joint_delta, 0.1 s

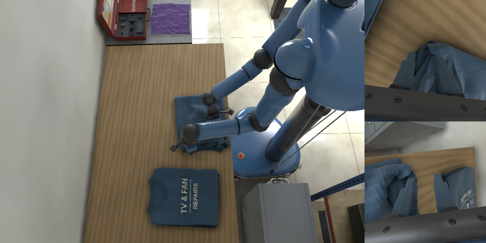R joints -56 25 51 56 -74 7, 226 313 72, -58 56 -59, -26 56 79, 30. L joints 37 -3 104 2 -96 -169, 368 421 63, 8 3 -100, 74 -68 4, 34. Torso joints 765. Base. Camera 149 833 1499, 19 -34 -92, -90 -43 -3

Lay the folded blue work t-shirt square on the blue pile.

R503499516504485513504 L499500523496480501500 B500500500
